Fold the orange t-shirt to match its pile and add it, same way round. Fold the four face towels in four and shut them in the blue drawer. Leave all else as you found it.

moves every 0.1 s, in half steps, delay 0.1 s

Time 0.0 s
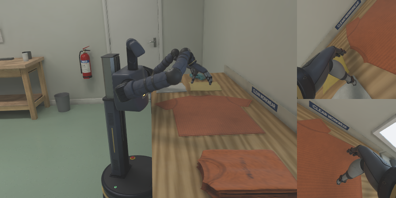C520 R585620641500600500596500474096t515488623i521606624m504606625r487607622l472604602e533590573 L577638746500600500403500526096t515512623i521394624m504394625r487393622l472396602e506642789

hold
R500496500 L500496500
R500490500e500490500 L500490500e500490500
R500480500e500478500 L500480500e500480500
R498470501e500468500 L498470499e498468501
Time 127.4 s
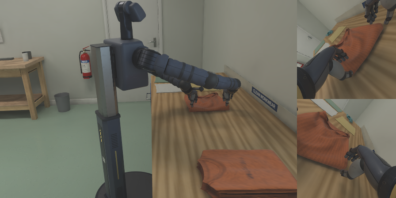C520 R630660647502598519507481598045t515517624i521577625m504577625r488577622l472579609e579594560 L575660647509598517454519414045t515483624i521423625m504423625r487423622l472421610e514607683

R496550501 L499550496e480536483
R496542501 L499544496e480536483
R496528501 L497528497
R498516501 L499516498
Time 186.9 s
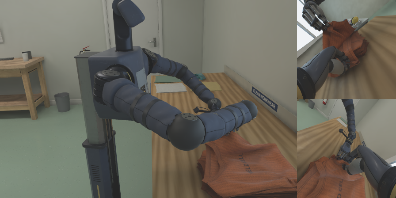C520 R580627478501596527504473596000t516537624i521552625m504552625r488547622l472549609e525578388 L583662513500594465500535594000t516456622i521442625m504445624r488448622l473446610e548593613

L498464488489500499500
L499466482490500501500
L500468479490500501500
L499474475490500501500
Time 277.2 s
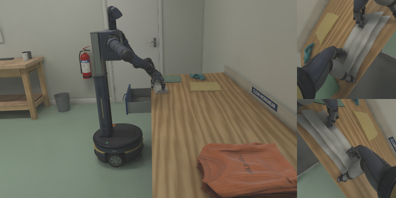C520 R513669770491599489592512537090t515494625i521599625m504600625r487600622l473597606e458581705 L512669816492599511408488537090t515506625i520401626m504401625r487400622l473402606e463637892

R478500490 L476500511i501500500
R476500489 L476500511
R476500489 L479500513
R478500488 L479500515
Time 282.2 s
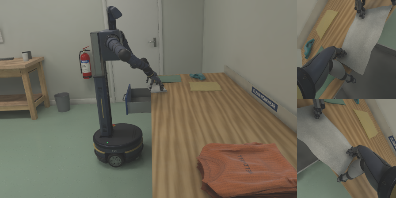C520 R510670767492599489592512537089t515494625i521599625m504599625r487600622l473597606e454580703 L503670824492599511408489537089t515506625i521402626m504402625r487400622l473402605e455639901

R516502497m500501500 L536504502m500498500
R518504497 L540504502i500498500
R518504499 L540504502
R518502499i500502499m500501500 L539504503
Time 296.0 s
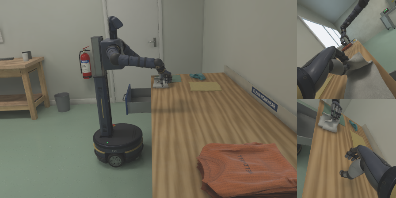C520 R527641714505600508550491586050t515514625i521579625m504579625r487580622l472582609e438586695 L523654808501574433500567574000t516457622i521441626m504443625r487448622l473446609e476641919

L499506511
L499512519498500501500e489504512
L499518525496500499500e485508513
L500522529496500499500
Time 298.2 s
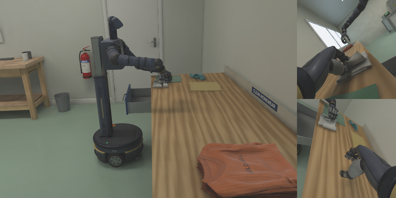C520 R527641714505600508550491586050t515514625i521579625m504579625r487580622l472582609e438586695 L523666823501569428500572569006t516462623i521441625m504441625r487443622l472440609e465647924

L501498504t499508501i500496500m500497500r500495500l500496500
L499498504t500509500i500493500m500492500r500491500l500492500
L499498504t500501500i500498500m500498500r500497500l500497500
Lt500505500i500494500m500494500r500494500l500493500
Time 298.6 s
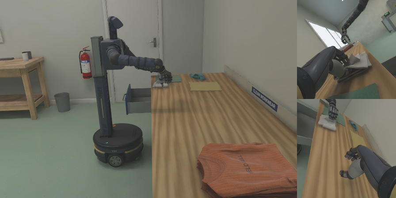C520 R527641714505600508550491586050t515514625i521579625m504579625r487580622l472582609e438586695 L523666823501569428500572569024t515473624i521434625m504434625r487434622l472432609e465647925

L501498504t501500500i500499500m500499500r500499500l500499500
L500498508t500504500i500496500m500495500r500495500l500495500
L500498515
L499498525
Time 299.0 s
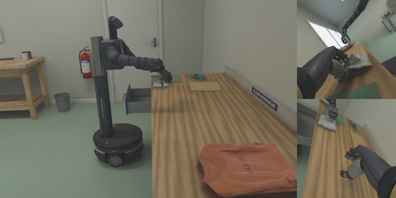C520 R527641714505600508550491586050t515514625i521579625m504579625r487580622l472582609e438586695 L523665825501569428500572569030t515475624i521431625m504430625r487430622l472428609e465647925

L500496535m500500501r500499500l500499500
L500488542504500499500t500502500i500498500m500499500r500499500l500499500e495480533
L499482546511500501500e501466544
L501472546517498501500i500499500
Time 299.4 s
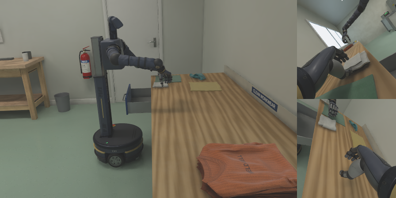C520 R527641714505600508550491586050t515514625i521579625m504579625r487580622l472582609e438586695 L523664833502571429500571571034t515478624i521428625m504428625r487428622l472426609e463645930

L500464542520496502500
L501456539520496502500
L499456538521494502500
L501456537524490503500
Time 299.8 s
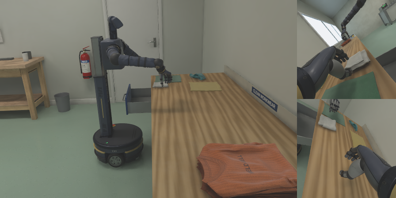C520 R527641714505600508550491586050t515514625i521579625m504579625r487580622l472582609e438585695 L523656842502580440497560580036t515479624i521428625m504428625r487427622l472425609e464635940

L504456534524488503500
L507458531523488501500
L508462527521488502500
L506470521518490503500
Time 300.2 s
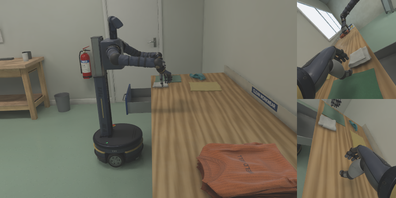C520 R527641714505600508550491586050t515514625i521579625m504579625r487580622l472582609e438585695 L524647850506590456488544589036t515479624i521428625m504428625r487427622l472425609e466623948

L505480515513494502500
L502488508
L501494504
hold
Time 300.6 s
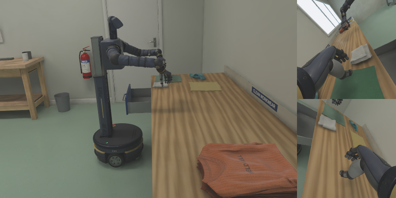C520 R527641714505600508550491586050t515514625i521579625m504579625r487580622l472582609e438585695 L525643853506593463484537591036t515479624i521428625m504428625r487427622l472425609e467617951

hold
R499500502t500501500i500499500m500499500r500499500
R499500511500498500500t500503500r500497500l500497500
R499502523500496500500t500509499i500496500m500498500
R499504546502492499500t500503500i500499500m500499500
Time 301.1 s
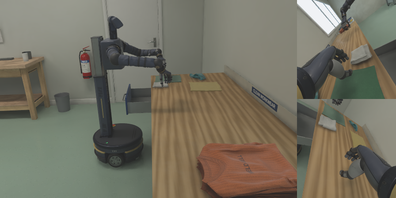C520 R527641715505600508549491587048t515515625i521579625m504579625r487579622l472581609e438585695 L525643853506593463484537591036t515479624i521428625m504428625r487427622l472425609e467617951

R496504564502488499500t500508499i500495500m500497500
R496506578504486499500t500497500i500499500m500499500
R496510585504484499500m500499500
R497514587504484501500i500502500
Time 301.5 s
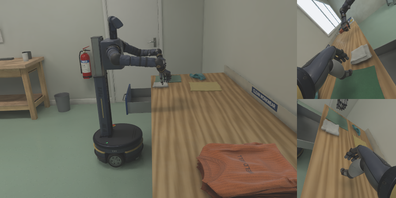C520 R526642728505599510542489590038t515522624i521575625m504576625r487577622l472579609e440586696 L525643853506593463484537591036t515479624i521428625m504428625r487427622l472425609e467617951

R497514587504484501500
R494516585506484498500e527500506
R494516585506484498500
R496516585504484499500
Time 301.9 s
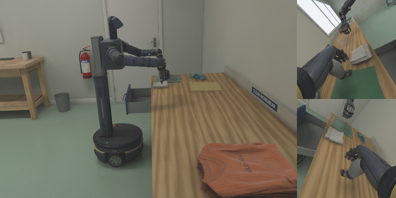C520 R525645747503599513531487594044t515518624i521576625m504576625r487577622l472579609e445587697 L525643853506593463484537591036t515479624i521428625m504428625r487427622l472425609e467617951

R496520585504484499500
R496520585504484499500
R496520583504484499500e543504518
R496522583504484499500 Le501492504
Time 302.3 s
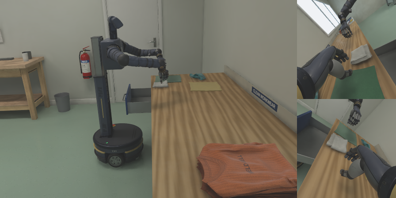C520 R524650766502599516519484597044t515518624i521577625m504576625r487577622l472579609e453589700 L525643853506593463484537591036t515479624i521428625m504428625r487427622l472425609e467617951

R496524583502484499500
R496530583502484499500 L500500500
R495532581502484499500
R497530574502484499500
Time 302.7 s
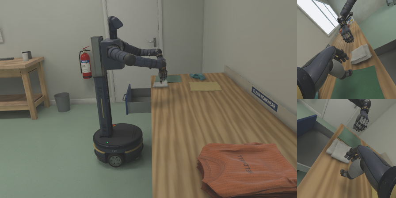C520 R523655784500598518507482598044t515517624i521577625m504576625r487577622l472579609e464590707 L525643853506593463484537591036t515479624i521428625m504428625r487427622l472425609e468616951

R496528564502486499500
R497520547502490499500
R499512530
R498506513500498500500
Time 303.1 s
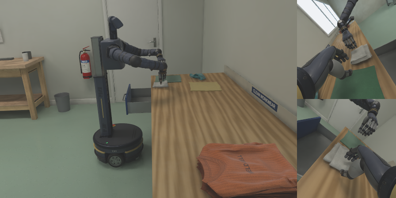C520 R522661798498598519496481598044t515517624i521577625m504576625r487577622l472579609e473595714 L525643853506593463484537591036t515479624i521428625m504428625r487427622l472425609e468616951

hold
hold
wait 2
R497498509499500498500t500504500i500496500m500496500r500495500l500496500 L495502510504502501500t500497500i500503500m500503500r500503500l500503500
R493494519498500499500t500505500i500495500m500495500l500495500 L488506522511504501500t501495499i500501500m500501500
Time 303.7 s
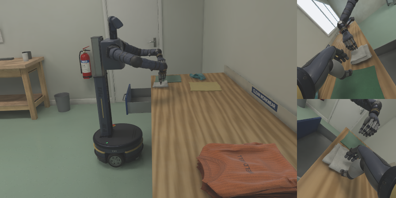C520 R522662800498598519495481598044t515517624i521577625m504576625r487577622l472579609e474595715 L525643853506593463484537591036t515479624i521428625m504428625r487427622l472425609e468616951

R485490534494500500500t500502500i500499500m500499500e519476513 L481512541519508501500t500497500i500502500m500503500
R481490548492502500500t500507499i500497499m500499499 L475516556526512503500t500495499i500502500m500501500
R476492559489502499500t500501500i500499500m500499500 L471518563528514504500t501491498i500505499m500502499
R473496564489502499500t500507499i500495500m500497500 L470520561526512503500t500499500i500501500m500501500
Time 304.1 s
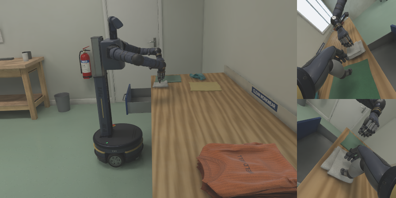C520 R519660807499599515496485599036t515522624i521573625m504573625r487572622l472574609e478592717 L521646862503597475489525596029t515475624i521430625m504430625r487430622l472428609e466613954

R471502563491502498500t500498501i500500501m500499501 L478514544520510502500t500504501
R470506561492500500500e539472545 L486508529513506502500m500500501
R471512557492500500500e538472549 L494504514509504502500
R473516550494500500500e533478548
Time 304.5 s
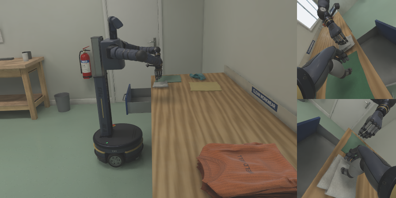C520 R513661820499600507497493600033t515524624i521571626m504572626r487572622l472574609e486586726 L516649872500600490496510599028t515474624i521431625m504431625r487430622l472428609e463609957

R479516535496500499500 L500500500500500500500
R487512521
R493518511
R497526505500500500500
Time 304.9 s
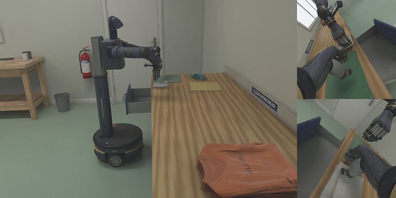C520 R509664828499600503497497600034t515522625i521571626m504572626r487572622l472574609e491582734 L516649873500600491496509600029t515475624i521431625m504431625r487430622l472428609e463609957

R501530502
R501528502
R500522500
R500514500
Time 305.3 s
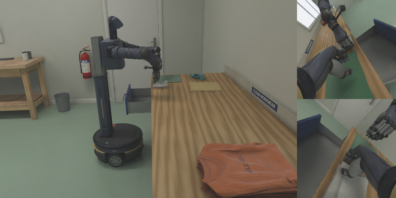C520 R508670829499600503497497600034t515522625i521571626m504572626r487572622l472574609e492586736 L516649873500600491496509600029t515475624i521431625m504431625r487430622l472428609e463609957

R499510498
R499510498t500502500i500498500m500499500r500496500l500496500
R499510496t501506499i500495499m500498499r500493500l500493500
R498508494t500504500i500496500m500496500r500497500l500497500
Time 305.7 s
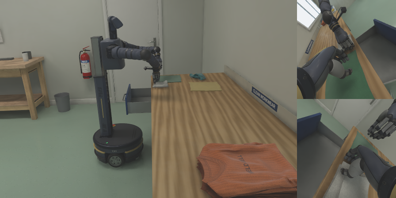C520 R509671829500600503497497600034t515522625i521571626m504572626r487571622l472573609e492587736 L516649873500600491496509600029t515475624i521431625m504431625r487430622l472428609e463609957

R498508494t501505499i500497499m500498499r500495500l500495500
R499508496t500502500i500498500m500497500r500499500l500499500
R499508496t500502500m500499500r500496500l500495500
R498508494t501508498i500495499m500498499
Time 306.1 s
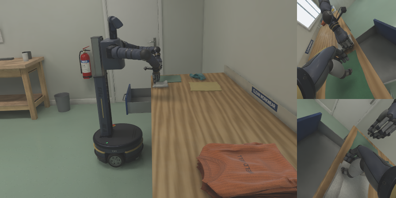C520 R509671828500600503497497600026t515526624i521567625m504568625r487565622l472567609e492587736 L516649873500600491496509600029t515475624i521431625m504431625r487430622l472428609e463609957

R498508494t501514497i500492498m500496499r500497500
R498506494t502515496i500492498m500496499r500498500
R499506496l500499500
R499504496t501507498i500496499m500497499r500497500l500498500 L500500500
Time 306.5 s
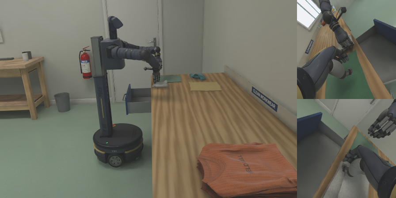C520 R509672827500600503497497600010t515537621i521559624m504564624r487562622l472564609e491588735 L516649873500600491496509600029t515475624i521431625m504431625r487430622l472428609e463609957

R498502494l500497500
R498502494t500504499i500496499m500497499r500497500
R500502494t501504499m500497500
Rl500499500
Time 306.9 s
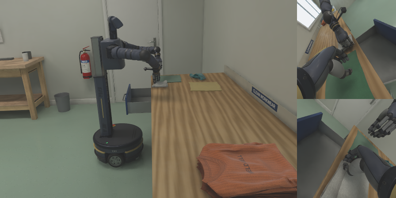C520 R508672826500600503497497600004t516541620i521558623m504562624r487560622l472561609e491588734 L516649873500600491496509600029t515475624i521431625m504431625r487430622l472428609e463609957

R501502496t501504499i500495499r500499500l500499500
Rt501505499m500497499r500498500l500498500
Ri499494499
R499502496m500497499
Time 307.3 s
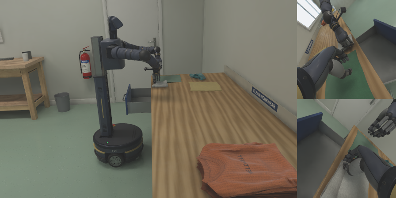C520 R509672826499600504497496600003t516542621i521558624m504561624r487558622l472560609e490588733 L516649873500600491496509600029t515475624i521431625m504431625r487430622l472428609e463609957

Rt500506498i499493498m500496499r500498500l500499500
Rl500498500
Rt501507498
Ri500493498
Rm500496499r500499499
Rt501507498i500492498
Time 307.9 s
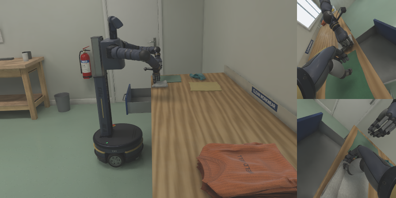C520 R508672826499600504497496600002t516542621i521557625m504560625r487555621l472557609e490588733 L516649873500600491496509600029t515475624i521431625m504431625r487430622l472428609e463609957

Rr500499500l500499500
Rt501508497r500499500
Ri500491497m500495499r500498500l500498500
Rt501509497
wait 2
Ri499491497m501496498r500498500l500499500
Rt501510497
R501500496
R500496492502500499500i499490497
R501490483504500501500m500495498
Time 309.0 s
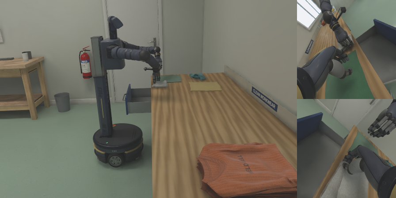C520 R509672825499600504497496600000t516542622i521557625m504558625r487552622l472554609e490588733 L516649873500600491496509600029t515475624i521431625m504431625r487430622l472428609e463609957

R501480475506500500500l500499500
R499472469508500500500i499489496r500499500e471498461
R501468468511500501500t501511495e469496459
R501466468511500501500e465508458
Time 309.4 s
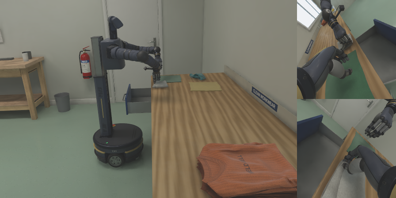C520 R509668821500600508497492600000t516542623i521557626m504557625r487552622l472553609e485589726 L516649873500600491496509600029t515475624i521431625m504431625r487430622l472428609e463608957

R500466466513500500500e460514458
R500466466515500502500t501511496
R500466466515500502500
R500466466515500500500
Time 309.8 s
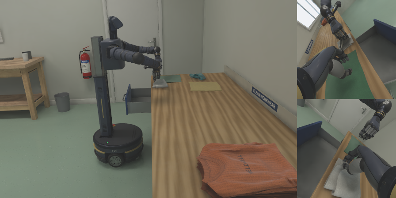C520 R509660814499598518497482598000t516542622i521557626m504557625r487551622l472553609e477590717 L516649873500600491496509600029t515475624i521431625m504431625r487430622l472428609e463609957

R502468466515500500500
R502470466515500502500
R502470464515500502500
R501472460517500501500
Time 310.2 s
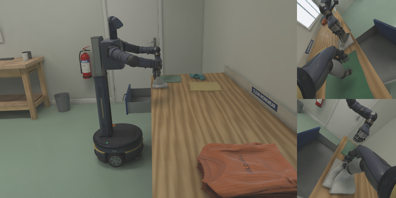C520 R509653807499596529497471596000t516542622i521557626m504557625r487551622l472553609e468593709 L516649873500600491496509600029t515475624i521431625m504431625r487430622l472428609e463609957

R500472458517500501500 Lt500502500i500498500m500498500r500499500l500499500
R502478458515500500500e465504481 L498502494t500503500i500497500m500497500r500497500l500497500
R502486458515500500500e468500483 L498504488
R502498458515500502500 L494506475502500499500
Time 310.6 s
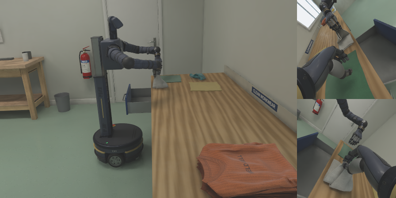C520 R510647798499592540497460592000t516542622i521557626m504557625r487551622l472553609e459595704 L516649873500600491496509600032t515477624i521430625m504429626r487429622l472427609e463609957

R500508458513500502500 L492508461
R499518456513500500500 L491508450502502499500
R501526456513500500500 L492510446502502501500
R502528458511500501500 L491512442502502501500
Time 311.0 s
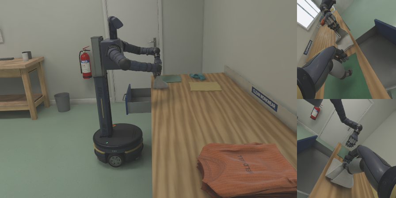C520 R510648789498587550497450587000t516542622i521557626m504557625r487551622l472553609e453597701 L514651865500600493497507600035t515478624i521428625m504428626r487427622l472425609e467612953

R501528460511500501500e483528499 L491512442502502499500
R501528460508500500500e481530499 L489512443502500499500
R499528461504500501500e485524500 L489512443502500499500
R499526463e490520501 L489512443502502499500
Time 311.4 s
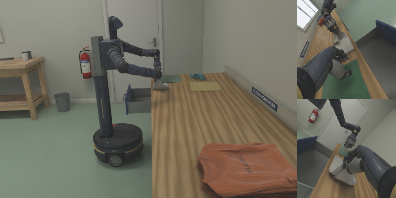C520 R510654780498582556498443582000t516542622i521557626m504557625r487551622l472553609e449603701 L512654852499600495498505600035t515478624i521428625m504428626r487427622l472425609e474615946

R500528465502500499500e488524502 L489512443504502499500
R500528465504500499500e490524503 L491512442
R500530465e497522505 L491512442502500499500
R501530468502500501500e495524506 L490510447502502499500
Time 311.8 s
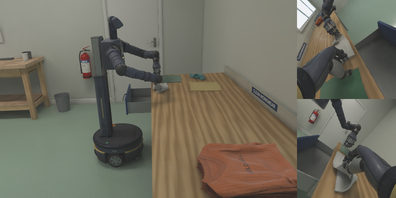C520 R510660772498581558498442581000t516542622i521557626m504557625r487551622l472553609e446607701 L510657840500600497499503600035t515478624i521428625m504428626r487427622l472425609e481619937

R500528473e496526507 L490510453
R500522479e498522507 L493508462
R500514485500500500500e499514504 L494506475500500500500
R500506494 L497502489
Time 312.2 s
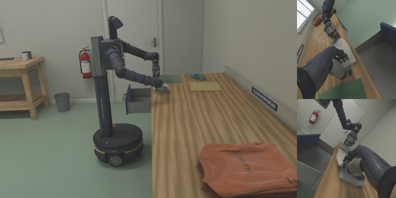C520 R510665766498580560498440580000t516542622i521557626m504557625r487551622l472553609e445612702 L509659829500600498500502600035t515478624i521428625m504428626r487427622l472425609e486621929

R499502498 L499500498
R500500500 L500500500
hold
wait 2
L499506496
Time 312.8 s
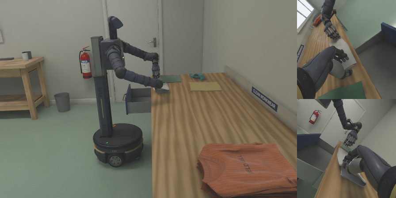C520 R510666765498580560498440580000t516542622i521557626m504557625r487551622l472553609e445613702 L508659828500600498500502600035t515478624i521428625m504428626r487427622l472425609e486622927

L495514491
L493526483498500501500
R500500500502500499500 L491534478496500499500
L491538476496500499500
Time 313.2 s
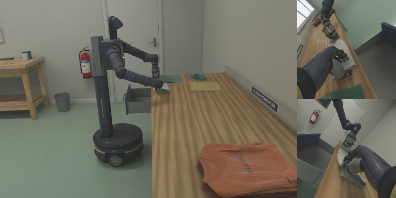C520 R510666765498580560498440580000t516542622i521557626m504557625r487551622l472553609e445613702 L507663825500600497500503600035t515478624i521428625m504428626r487427622l472425609e486624926

L489538476496500501500
L492528481
L495520489498500499500
L498512494
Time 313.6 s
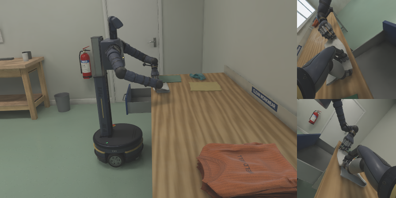C520 R510666765498580560498440580000t516542622i521557626m504557625r487551622l472553609e445613702 L505670820499600495500505600035t515478624i521428625m504428626r487427622l472425609e485629922

L500510500
L500508500
L498508501t500499500r500503500l500503500
L500506500t500494499i500502500m500502500r500506500l500506500
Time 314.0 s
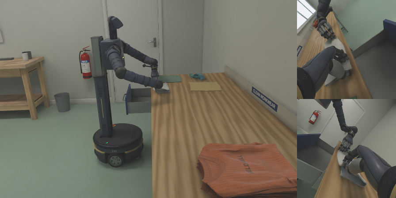C520 R510666765498580560498440580000t516542622i521557626m504557625r487551622l472553609e445613702 L505672820500600494500506600035t515478624i521428625m504428625r487427622l472425609e484630922

L499506498t501489498i500505499m500503499
L499506496t501483497i500507499m500504499
L499504496t501485496i500507498m500504499r500503500l500502500
L499504498t501489497i500506499m500504500r500503500l500502500
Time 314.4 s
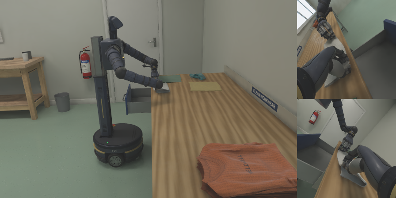C520 R510666765498580560498440580000t516542622i521557626m504557625r487551622l472553609e445613702 L505673819500600494500506600018t516466622i521433624m504432624r487433622l472431609e484630922

L499504498i500505499m500504500r500503500l500503500e505494496
L499502496t500497500m500504500l500503500
L501502496t500497500i500504500r500502500l500503500
Lm500503500r500502500l500503500
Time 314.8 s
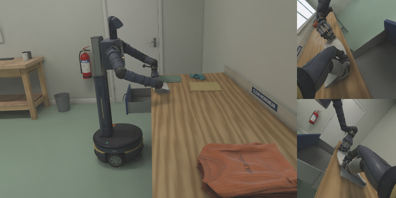C520 R510666765498580560498440580000t516542622i521557626m504557625r487551622l472553609e445613702 L505673818500600494500506600006t516459620i521438623m504436624r487437621l473434609e485629921

L499502498t500496499i499504500m500503500r500502500l500503500
L499504496t500495499i499504499m500503500r500503500l500503500
L501504496i500505499m500503500l500503500
L501504496m500503500r500502500
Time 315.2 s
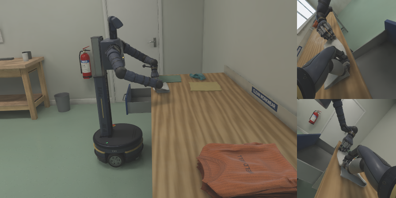C520 R510666765498580560498440580000t516542622i521557626m504557625r487551622l472553609e445613702 L505673817500600494500506600003t516458621i520440624m504439624r487440621l473438609e485630920

L499504496t500494498i500505499r500502500l500502500
L499504496t500493498i500505499m500503500l500502500
L501504496r500501500
Lt500492497i500506498r500501500
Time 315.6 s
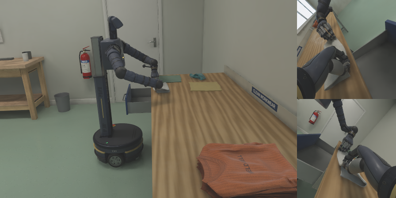C520 R510666765498580560498440580000t516542622i521557626m504557625r487551622l472553609e445613702 L505672816500600494500506600002t516458622i521441624m504441624r487443621l473441609e486630919

L499504498m500503499r500502501l500501500
Li499507498l500501500
hold
hold
Lt500491497l500501500
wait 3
